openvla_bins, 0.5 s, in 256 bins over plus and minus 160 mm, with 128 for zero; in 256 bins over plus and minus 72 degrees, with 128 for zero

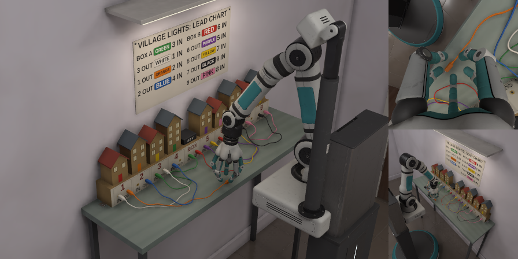R 126 184 2316, -9 90 42, -52 -40 75, 47, tips 0 -31 146, 30 -9 146, 19 26 146, -18 25 147, -30 -10 146. Base. Camera 2229, 1 -86 -50

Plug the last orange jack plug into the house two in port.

124 145 138 128 128 128 61 128 131 129 125 129 129 127 126 129 130 125 129 131 129 129 128 128 128
